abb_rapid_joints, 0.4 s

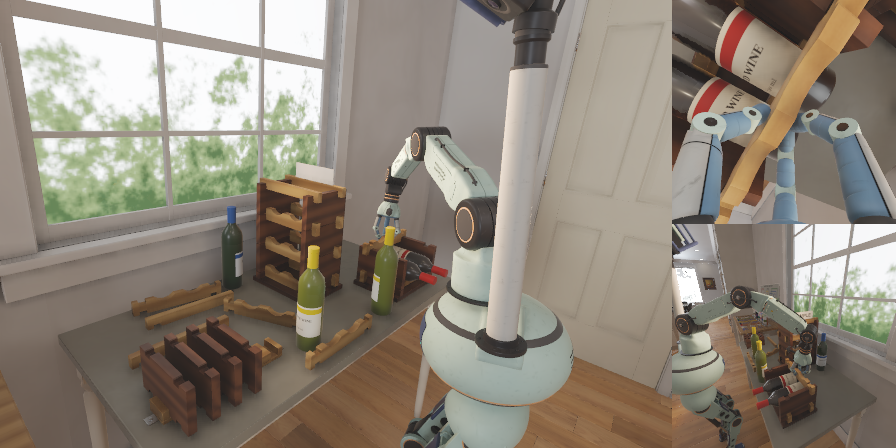R joints 55 59 61 13 67 -47, 367 -481 165, 1 22 -98, 97 -24 -5, 13, tips 0 -23 146, 7 7 142, -8 7 142. Torso joints 303. Base. Camera -43 894 663, 39 -87 -30, -90 -43 7
MoveAbsJ [54.6,59.2,61.1,13.4,67.3,-47.3], vmax, fine, tool0;
g_MoveTo 12.9;
Set_thumb [0.0,-23.3,146.1];
Set_index [6.8,7.1,141.9];
Set_middle [-7.6,6.9,141.6];
Set_torso [302.8];
Set_base [0.0,0.0,0.0];

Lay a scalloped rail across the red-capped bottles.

g_MoveTo 19.8;
Set_thumb [0.0,-27.6,146.1];
Set_index [10.4,9.0,141.9];
Set_middle [-11.3,8.8,141.7];
Set_base [0.0,-0.1,0.0];
